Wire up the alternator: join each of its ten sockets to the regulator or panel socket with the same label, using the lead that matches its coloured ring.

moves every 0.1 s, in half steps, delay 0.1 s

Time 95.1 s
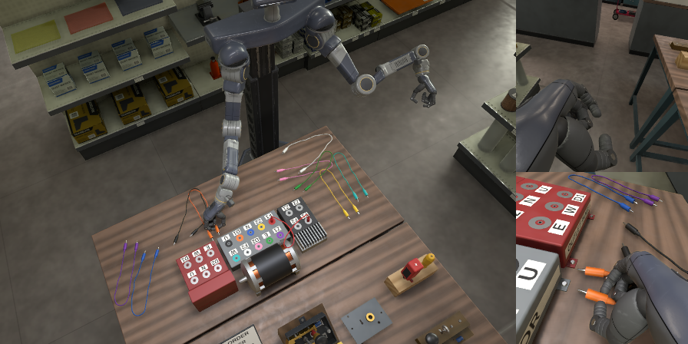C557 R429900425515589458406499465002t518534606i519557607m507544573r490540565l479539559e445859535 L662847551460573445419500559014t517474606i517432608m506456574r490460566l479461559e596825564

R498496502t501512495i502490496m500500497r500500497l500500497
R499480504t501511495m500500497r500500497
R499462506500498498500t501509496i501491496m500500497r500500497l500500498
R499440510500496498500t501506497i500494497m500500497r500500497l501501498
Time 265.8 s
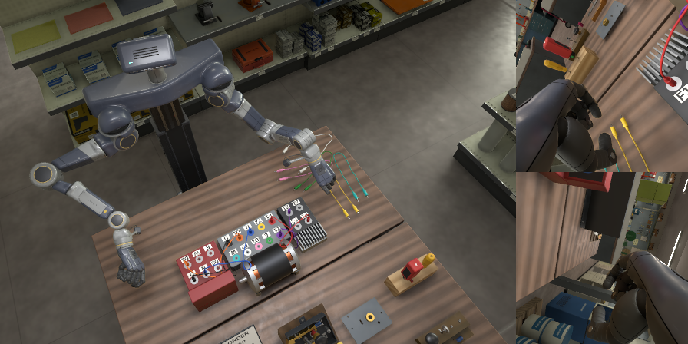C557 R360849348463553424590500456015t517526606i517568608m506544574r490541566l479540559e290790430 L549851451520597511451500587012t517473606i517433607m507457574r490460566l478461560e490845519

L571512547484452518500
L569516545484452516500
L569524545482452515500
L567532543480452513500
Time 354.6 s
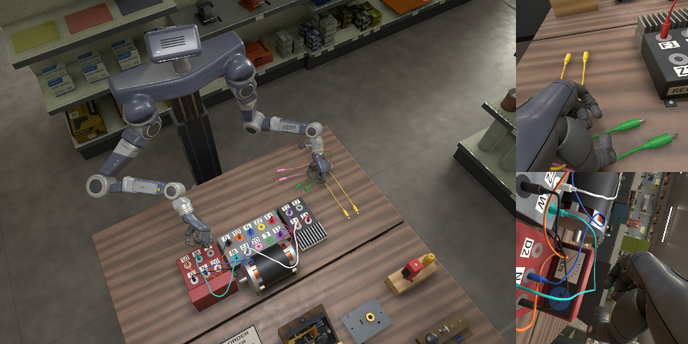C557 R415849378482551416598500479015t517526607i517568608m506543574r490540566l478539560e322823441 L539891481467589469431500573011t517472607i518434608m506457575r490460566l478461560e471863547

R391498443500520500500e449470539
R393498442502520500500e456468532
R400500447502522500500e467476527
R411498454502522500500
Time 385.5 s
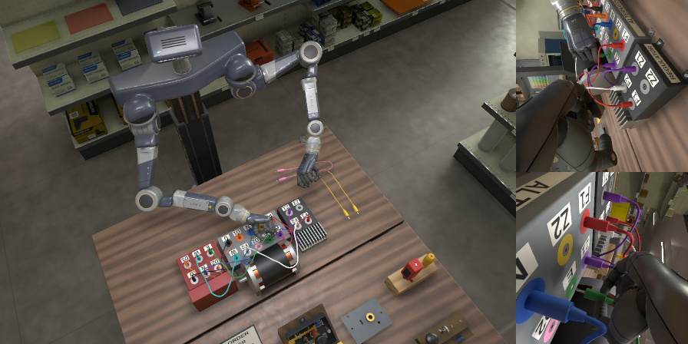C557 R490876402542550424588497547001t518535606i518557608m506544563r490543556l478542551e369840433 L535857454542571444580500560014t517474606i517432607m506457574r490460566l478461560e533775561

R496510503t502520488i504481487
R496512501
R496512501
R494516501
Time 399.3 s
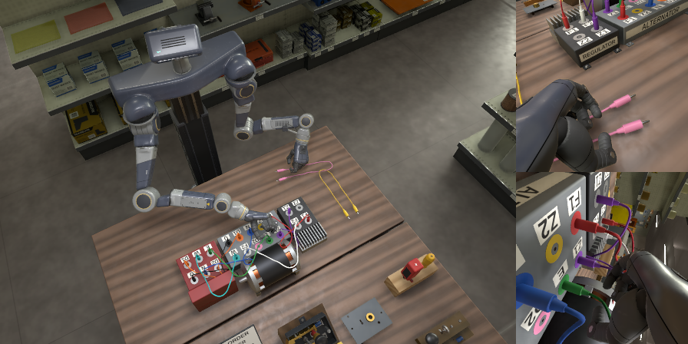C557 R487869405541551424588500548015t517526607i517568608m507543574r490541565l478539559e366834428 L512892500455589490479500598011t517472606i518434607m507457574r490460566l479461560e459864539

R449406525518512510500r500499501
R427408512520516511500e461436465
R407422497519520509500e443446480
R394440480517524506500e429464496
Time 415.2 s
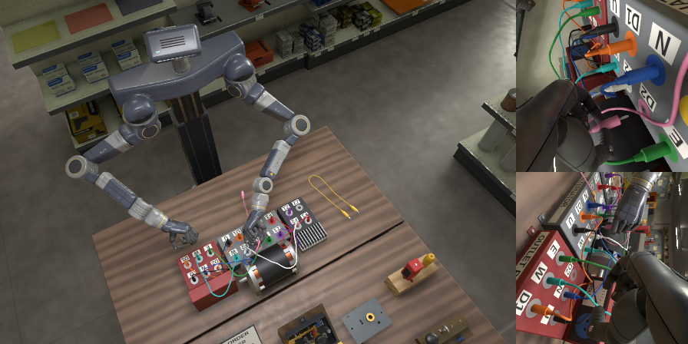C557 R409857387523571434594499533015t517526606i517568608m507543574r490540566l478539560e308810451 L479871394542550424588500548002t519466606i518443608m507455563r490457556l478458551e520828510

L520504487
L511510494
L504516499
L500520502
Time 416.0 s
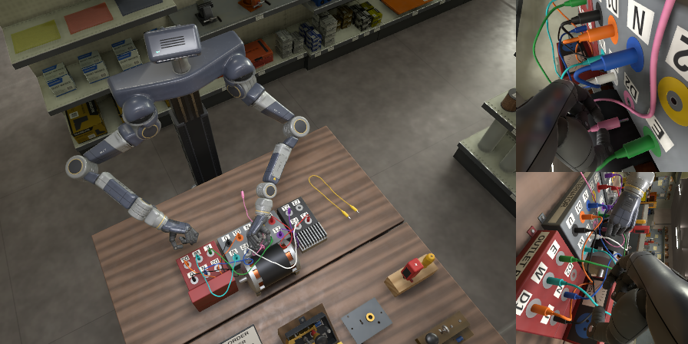C557 R409857387523571434594499533015t517526606i517568608m507543574r490540566l478539560e308810451 L482876392542550424588499548001t517466606i518443608m507455563r490457556l478458551e518829509

Lt502489495i502510494
Lt502487494i503512493
L493498507t502487493
L486498512
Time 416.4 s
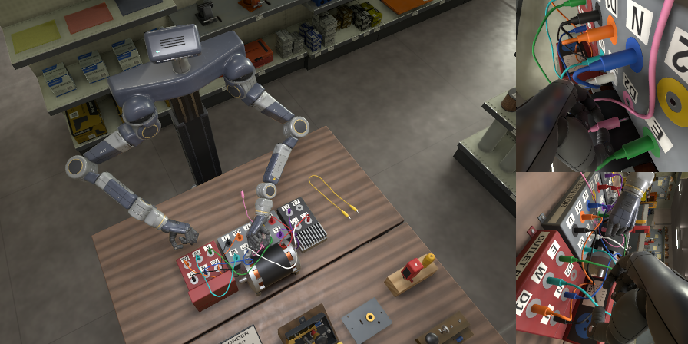C557 R409857387523571434594499533015t517526606i517568608m507543574r490540566l478539560e308810451 L481876392542550424588499548001t517465606i518443608m507455563r490457556l478458551e518830509

L484498516
L487498522t501491496i502509495
L487498524t501494497i501506497
L485500522
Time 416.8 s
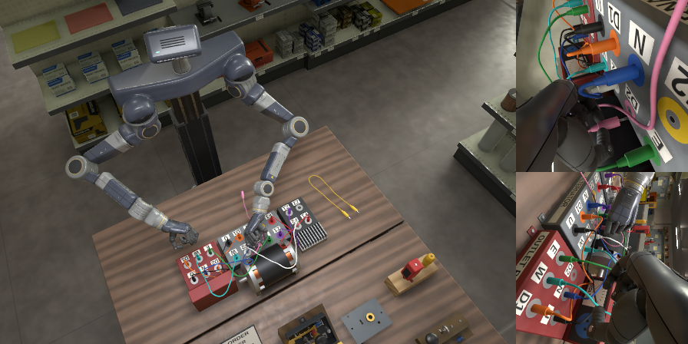C557 R409857387523571434594499533015t517526606i517568608m507543574r490540566l478539560e308810451 L479876395542550424588499548001t517465606i519443608m507455563r490457556l478458551e518833512

L484500518
L482500515
L482498513
L482498513
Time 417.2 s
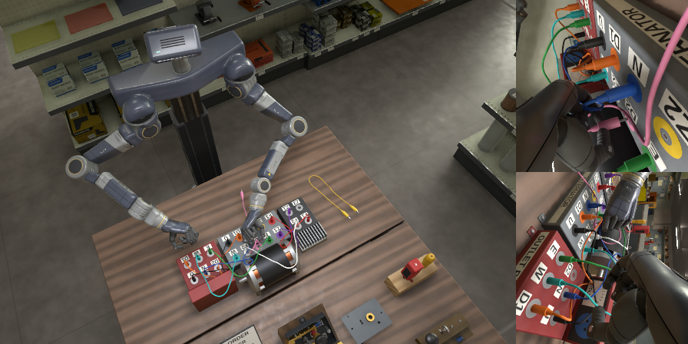C557 R409857387523571434594499533015t517526606i517568608m507543574r490540566l478539560e308810451 L475876399542550424588499548001t518466606i518443608m507455563r490457556l478458551e516836515

L482500515
L486498512
L497498505
L510496497
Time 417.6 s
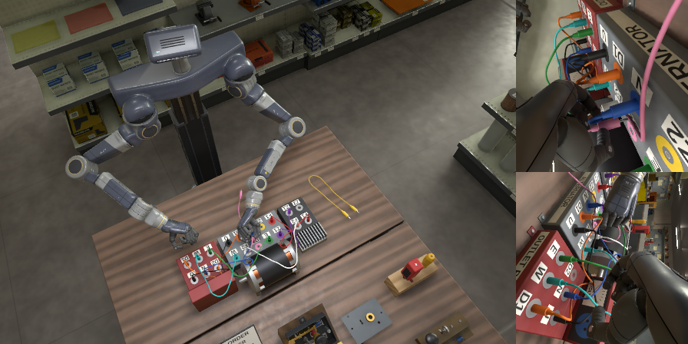C557 R409857387523571434594499533015t517526606i517568608m507543574r490540566l478539560e308810451 L472876401542550424588499548001t518466606i518443608m507455563r490457556l478458551e515838516

L515496492
L517496492
L517496492
L517494492
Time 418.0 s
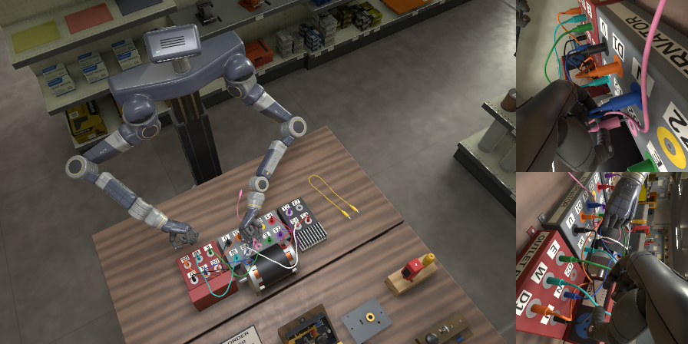C557 R409857387523571434594500533015t517526606i517568608m507543574r490540566l478539560e308810451 L475876398542550424588499548001t518466606i518443608m507455563r490457556l478458551e517835514

L515494492
L513494492
L507496495
hold
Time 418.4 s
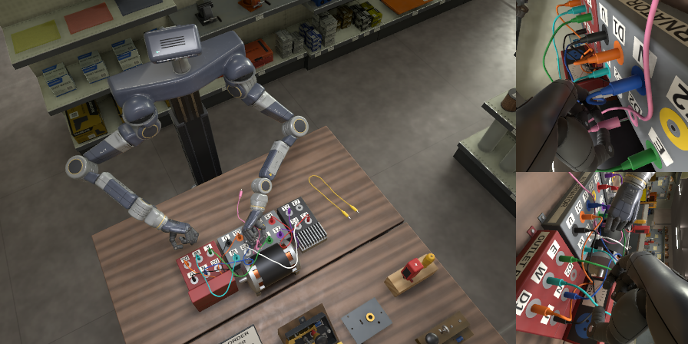C557 R409857387523571434594499533015t517526606i517568608m507543574r490540566l478539560e308810451 L478875396542550424588499548001t518466606i518443608m507455563r490457556l478458551e518832512

hold
hold
L499500504495500507500t501491496i502509495
L499502504492500513500t501490495i502510494
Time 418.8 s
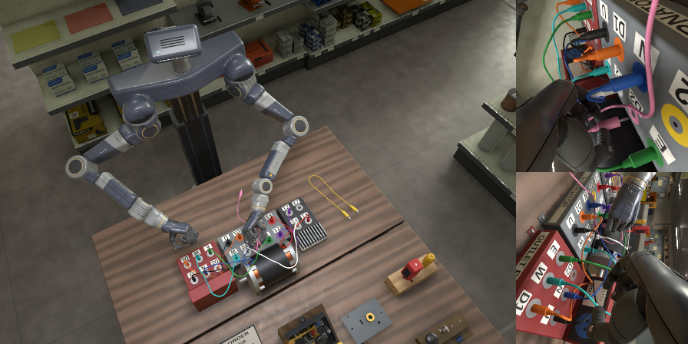C557 R409857387523571434594499533015t517526606i517568608m507543574r490540566l478539560e308810451 L478875396541550424588502548001t518466606i518443608m507455563r490457556l478458551e517834513

L501506504493500509500
L501506504
L500508502i502510495
L500508502
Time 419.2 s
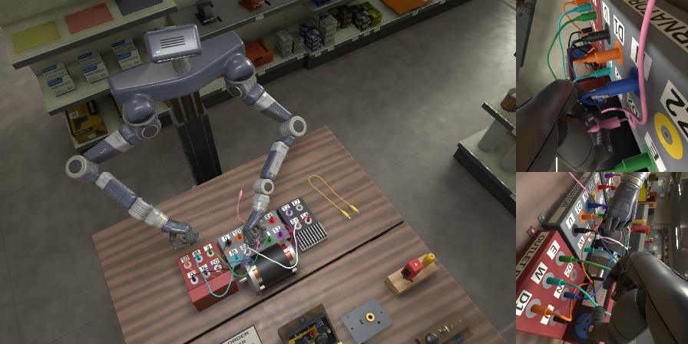C557 R409857387523571434594500533015t517526606i517568608m507543574r490540566l478539560e308810451 L478876396539549422587506548001t518466606i518443608m507455563r490457556l478458551e515837516

L500510502
L501512504
L501514506
L503514506t502488494i502512493
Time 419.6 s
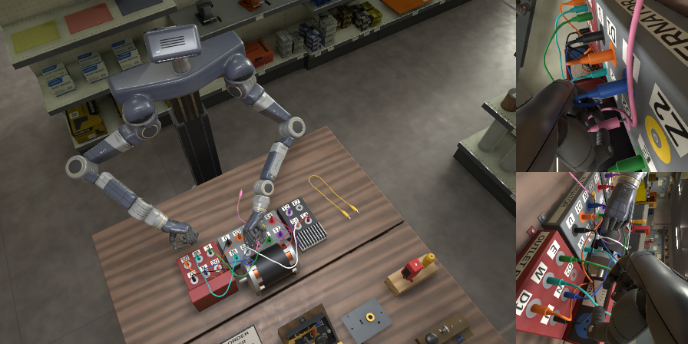C557 R409857387523571434594499533015t517526606i517568608m507543574r490540566l478539560e308810451 L477878396539549422588507548001t517466606i519443608m507455563r490457556l478458551e514839516

L505512503t503486493i503514492
L504508501t503484491i502516490
Lt503482490i500518488
Lt504480488i504519486
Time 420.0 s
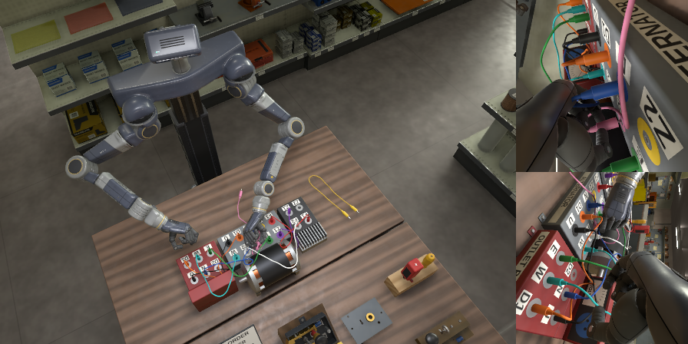C557 R409857387523571434594499533015t517526606i517568608m507543574r490540566l478539560e308810451 L478879396539549422588507548001t516465606i518443609m507455563r490457556l478458551e514839516

Lt504479488
L501504504t504485492i503514490m500500502r500501502l500501501
L499504504t503496497i501502496m500501507r500501504l501502505
L499502504t502504501i499494499m500500508r500503507
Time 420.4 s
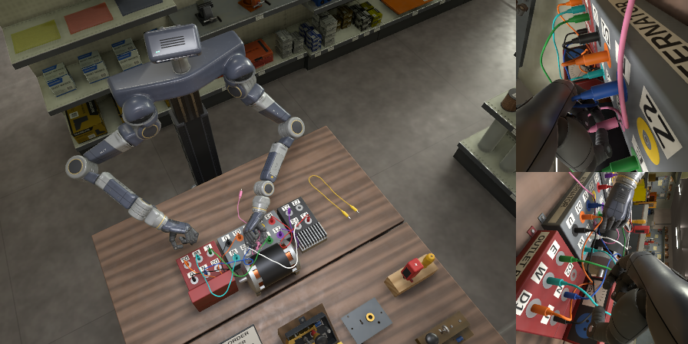C557 R409857387523571434594499533015t517526606i517568608m507543574r490540566l478539560e308810451 L478880396539549422587507548001t516465606i518443608m507456566r490458558l478459553e514839517

L499496504t502506502i499492499m500501508r500502507
L500482502503500495500t502507503i499493501m499500505r500501505l500500502
L502470502507500489500t500503500r500500502l500500502
L500474502505500491500t500500499i500499500r500500502
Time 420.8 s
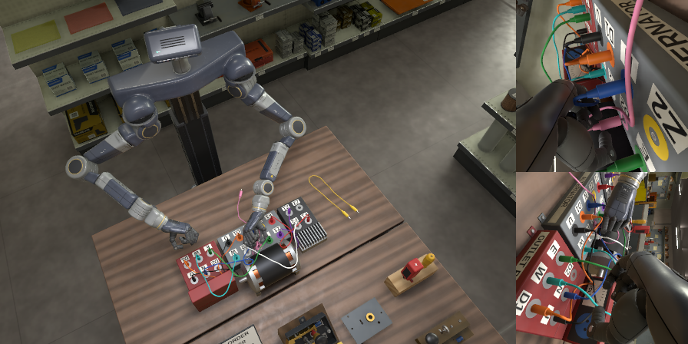C557 R409857387523571434594500533015t517526606i517568608m507543574r490540566l478539560e308810451 L478876396541550424588502548011t518472608i518435608m506456574r490460565l478460557e517835514

Li500501500m500500501l500500502
hold
hold
L502500502t500495500i501505500l501501501
hold
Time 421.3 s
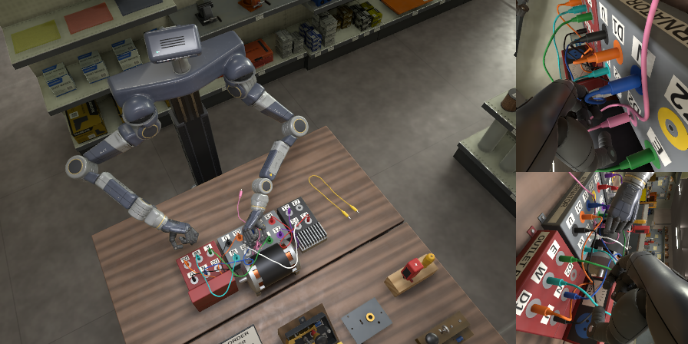C557 R409857387523571434594500533015t517526606i517568608m507543574r490540566l478539560e308810451 L478875397542550424588500548009t518470606i518435608m506457574r490460566l478460559e518833513

L502500502i501505500
Li500505500
L500500502t500499500i500505500
Lt500499500i500505500
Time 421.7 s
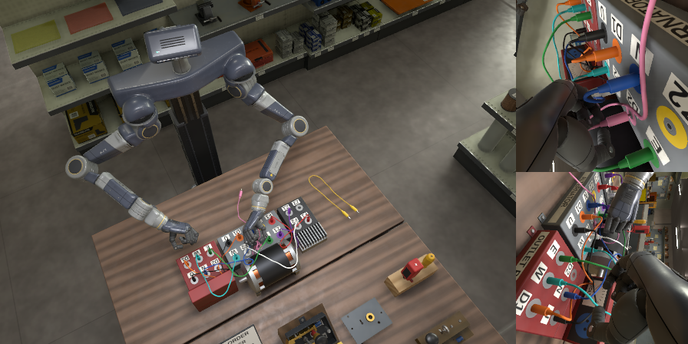C557 R409857387523571434594500533015t517526606i517568608m507543574r490540566l478539560e308810451 L478876396542550424588500548001t518466607i519442608m506456574r490460566l479461559e518833513

L500500502t500497500i501505500
Lt500497500i501505500
Lt500501499i500501499
L501502504t501492495i502509494m500500498r500500498l500500499
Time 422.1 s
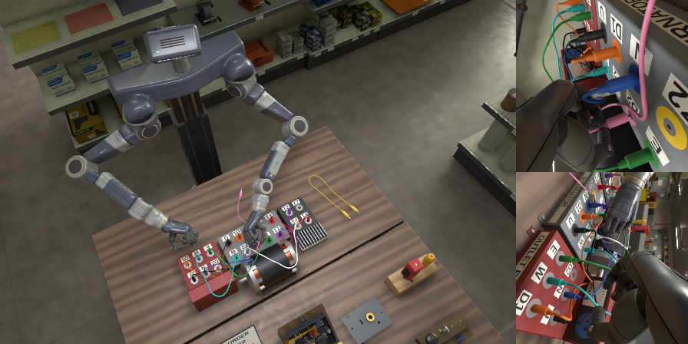C557 R409857387523571434594499533015t517526606i517568608m507543574r490540566l478539560e308810451 L478876396542550424588500548000t518464607i519446609m506456574r490460566l479461559e517833513

Lt502484490i503516489m500500497r500500497l500500497
L501506504t502479487i503520486m500500497
L503512504t502480488m500500497r500500497l501500497
L505514505m500500497r500500497
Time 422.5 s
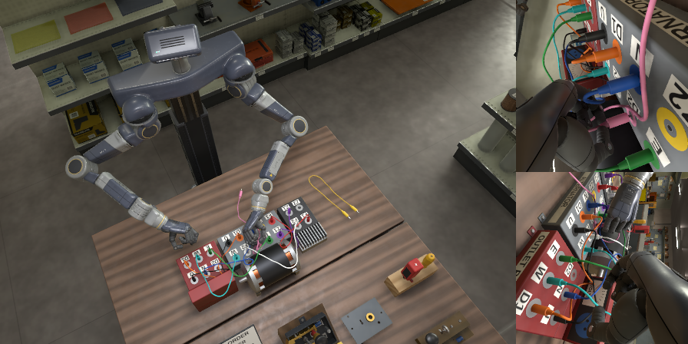C557 R409857387523571434594499533015t517526606i517568608m507543574r490540566l478539560e308810451 L478876396542550424588501548000t517463605i519447608m506456571r490460563l479461556e517834514

L505518505m500500497r500500497l501499498
L505522505m500500497r500500497l500499498
L507526505m500500497l500500498
L507530505m500500497r500499497l500500498
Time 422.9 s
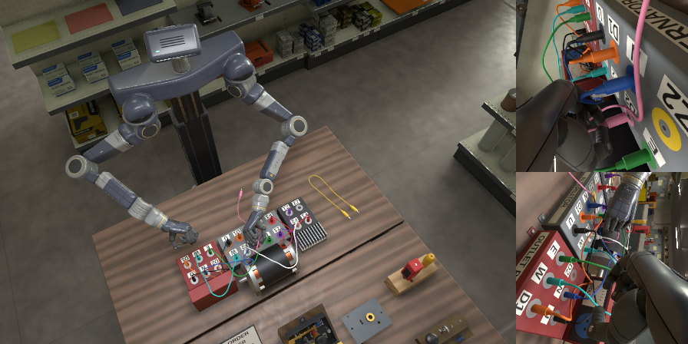C557 R409857387523571434594499533015t517526606i517568608m507543574r490540566l478539560e309810451 L478876397541549423588501548000t517462605i519447608m506456568r490460560l479460554e517835514

L509534505
L509538507m500500497l500499498
L509532509m500499498r499499499
hold
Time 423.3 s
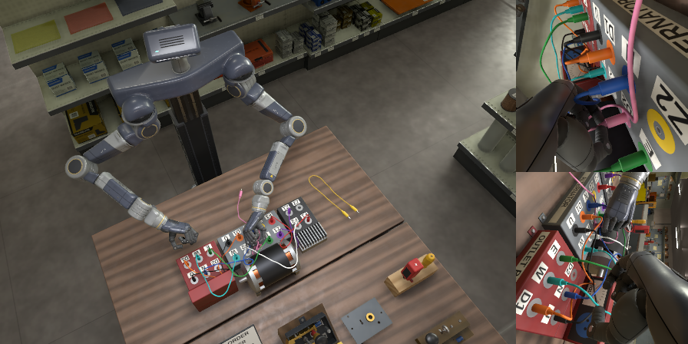C557 R408857387523571434594499533015t517526606i517568608m507543574r490540566l478539560e309810451 L478877396541549423588501547000t517462605i519446608m506456564r490459558l479460552e516835514

hold
R505480505 L505512505m500499499r500499499l500499499
R510462515500500502500t500504499i500497499m500500499r500500499l500500499 L501494504l500499500
R526460539509500505500t500501500i500499500m499500500r500501500l501500500 L501490504t503488493i503512491m500500502r500500501l500500501
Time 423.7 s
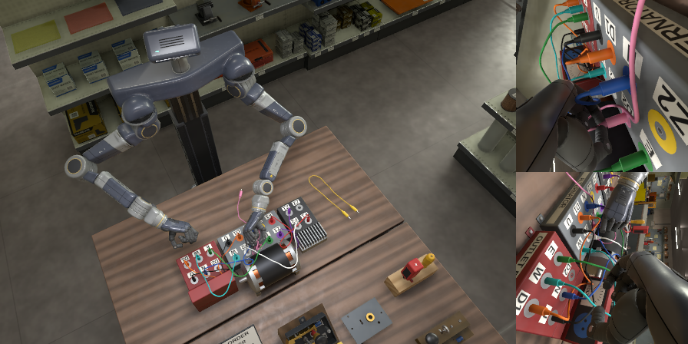C557 R409854388523571434594500533014t517527606i517567608m507543574r490540566l478539559e308808450 L478877396541550424588500548000t517462606i519447608m506455563r490458556l478458551e517834513

R544466567519500507500t500504499i500496499m500500499r500500499l501500499 L501488504t501500499i500498497m500502507r500501506l501502506
R555476587530502510500t500499500i500500501m500501500r500500501l500500501 L501488506t500509501i499487499m500501506r500501505l501502505
R560486595538504513500e549450431 L501486504t499512502i498486500m500501508l501502506
R562494596544506514500t500499501m500500501 L499492504t499512502i498488501r500500502
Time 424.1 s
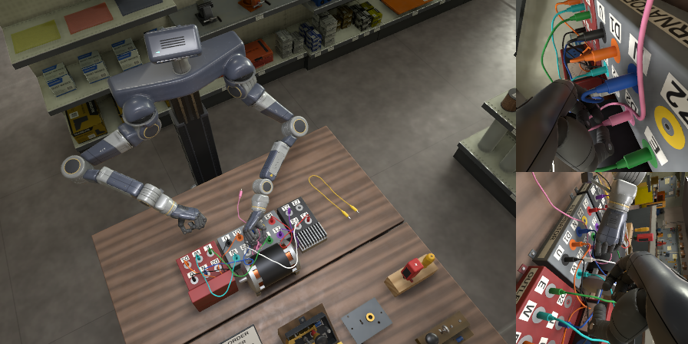C557 R420849405517585450595500532012t517528606i517566608m506544574r490540566l478539560e314797439 L478875397542550424588500548007t518469606i518436607m506456570r490459562l479461557e518833513

R564500594546506514500 L498492502t499505500i499496501m500500505r500500502l500500502
R564510594544508514500e576492435 L497478508m500500502r500500502l500500502
R562520594544508514500e580498440 L493458519i500501500r500500502
R559534591544510512500e584520452 L488436532500494500500r500500502
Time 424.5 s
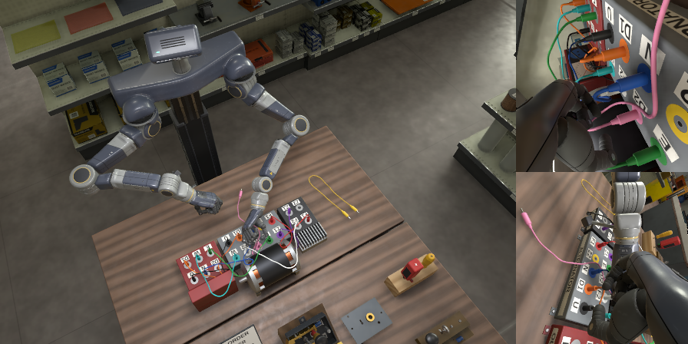C557 R434852426505598481596500527012t517528607i517566608m506543574r490540566l478539560e330794425 L477870398542550424588500548014t517474607i517432608m506457574r490459564l479461560e520831514

R557546587544512510500e578538463 L490420542500488500500e516482512
R552562580544514508500e569552476 L510414555500480500500
R546578568544518508500e559570490 L535422566502474500500
R541588559541520506500e545576502 L564444568502472500500
